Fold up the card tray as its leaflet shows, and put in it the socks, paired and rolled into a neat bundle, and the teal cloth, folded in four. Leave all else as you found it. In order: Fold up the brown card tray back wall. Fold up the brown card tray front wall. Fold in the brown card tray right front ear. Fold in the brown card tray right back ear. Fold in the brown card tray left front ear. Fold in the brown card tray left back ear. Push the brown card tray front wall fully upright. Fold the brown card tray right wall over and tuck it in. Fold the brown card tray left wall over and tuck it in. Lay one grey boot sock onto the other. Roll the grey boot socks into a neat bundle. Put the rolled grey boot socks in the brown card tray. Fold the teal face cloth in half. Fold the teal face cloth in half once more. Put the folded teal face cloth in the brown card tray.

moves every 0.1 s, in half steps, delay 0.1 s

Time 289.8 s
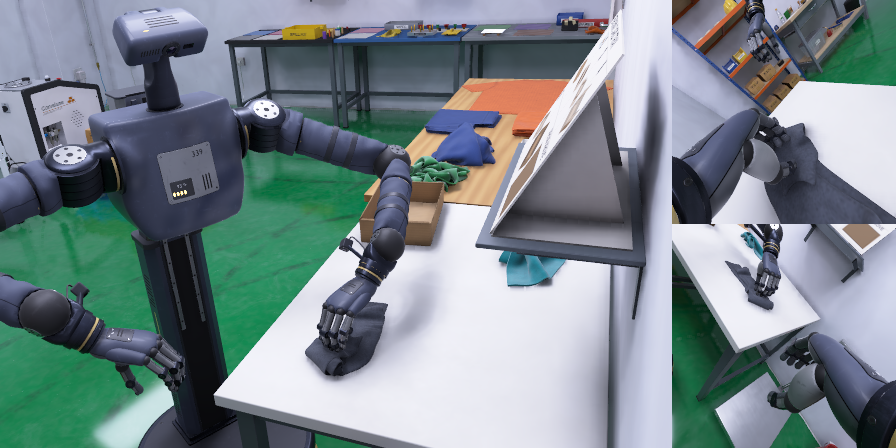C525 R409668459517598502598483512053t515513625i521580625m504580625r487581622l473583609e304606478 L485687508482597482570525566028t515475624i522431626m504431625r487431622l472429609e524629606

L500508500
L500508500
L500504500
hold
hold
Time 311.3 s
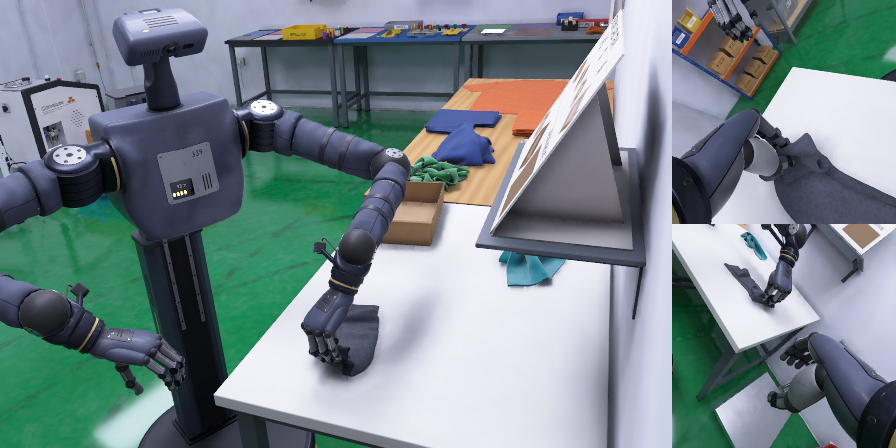C525 R408668459517598502598483512053t515513625i521580625m504580625r487581622l473583609e304606478 L480685497502600502576497565006t514469626i521449626m503448626r487452622l472451610e523624586

L511488510482492521500
L510490512482494521500
L512494513482494519500
L512496513482492519500
L512496513482490519500
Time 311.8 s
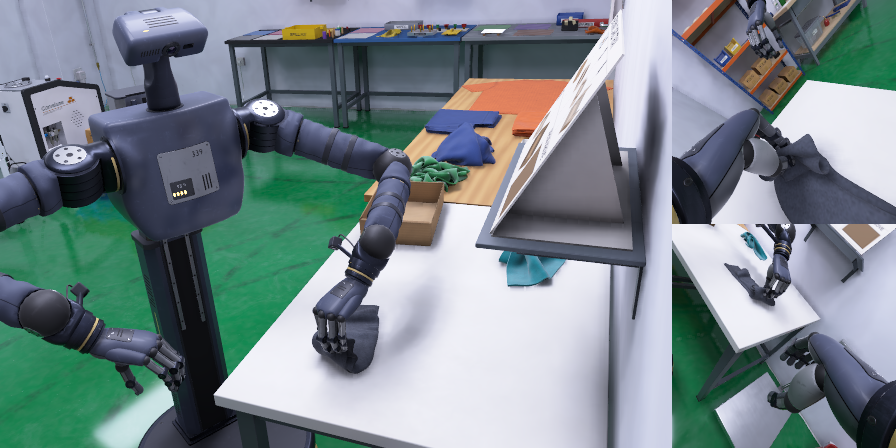C525 R409668459517598502598483512053t515513625i521580625m504580625r487581622l473583609e304606478 L483682499485598485570522568005t514469626i521449626m503447626r487452622l472451610e524630599

L512498515481490517500r501501499
L512500515481490517500
L512500515481490517500
L513500516481490517500
L513502517481490517500
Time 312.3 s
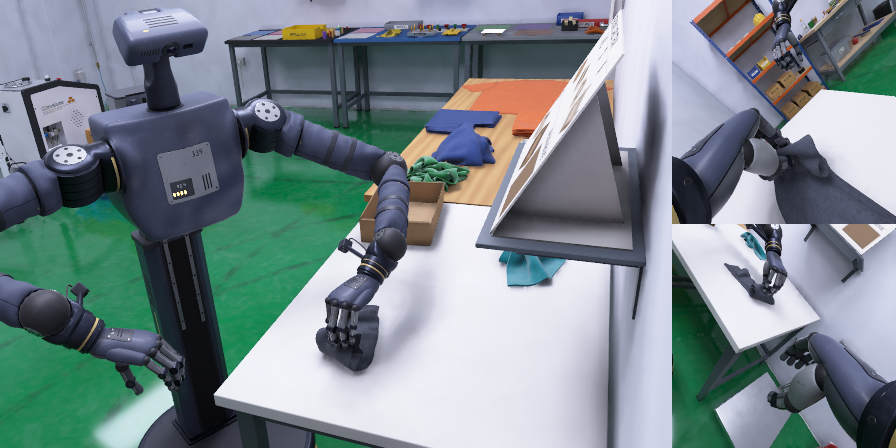C525 R409668459517598502598483512053t515513625i521580625m504580625r487581622l473583609e304606478 L485681502473591468560542569005t513468626i521449626m503447626r487452622l472451610e522635609

L511504517479490516500
L510506519479490516500
L510508519479488516500
L510510519480488514500
L510514519480490514500
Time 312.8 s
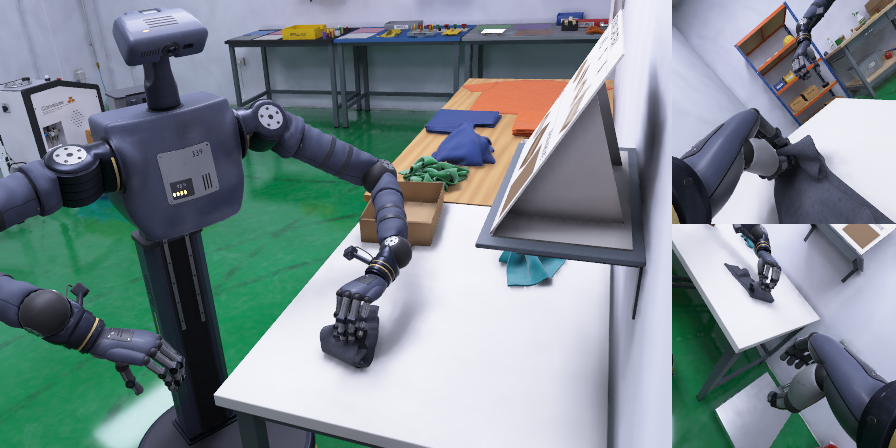C525 R409668459517598502598483512053t515513625i521580625m504580625r487581622l473583609e304606478 L488682506465578449545562564005t513468626i521449626m503447626r487452622l472451610e516644621

L509516516480490514500
L506514513483490511500
L505512510487494506500
L502506505492498504500
L499502502
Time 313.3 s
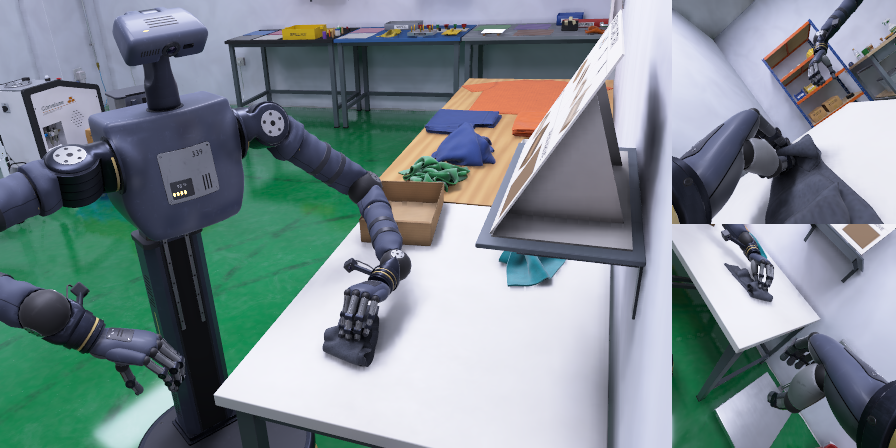C525 R409668459517598502598483512053t515513625i521580625m504580625r487581622l473583609e304606478 L490685509462565434533576556005t513468626i521449626m503447626r487452622l472451610e507653628

hold
hold
Lt503483495i499506498m501504498r500499500l500499500
Lt502492497i500497500m501496499r499492500l499493500
Lt502502499i500488501m500488500r500485500l499486500
Lt502506499i500485500m500488499r500484499l500484500
